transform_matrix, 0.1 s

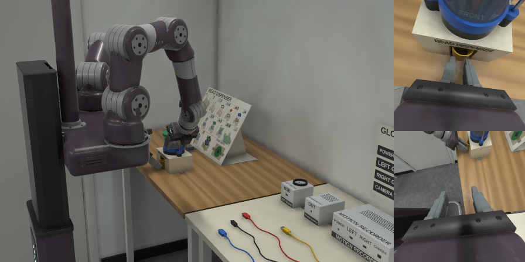R 315 85 237, 0 69 -72, 100 0 0, 56. L 370 443 20, 69 0 -72, 0 -100 0, 22. Base. Camera -301 -1433 803, 40 87 -30, 91 -42 0
right matrix: 0.001 1.000 -0.002 0.315 0.722 0.000 0.692 0.085 0.692 -0.002 -0.722 0.237; gripper: 0.056
left matrix: 0.723 -0.004 0.691 0.370 -0.003 -1.000 -0.002 0.443 0.691 -0.001 -0.723 0.020; gripper: 0.022
base: 0.000 0.000 0.000

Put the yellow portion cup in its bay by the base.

right matrix: 0.001 1.000 -0.001 0.315 0.721 0.000 0.693 0.085 0.693 -0.002 -0.721 0.237
left matrix: 0.722 -0.003 0.692 0.373 -0.004 -1.000 -0.001 0.443 0.692 -0.002 -0.722 0.021
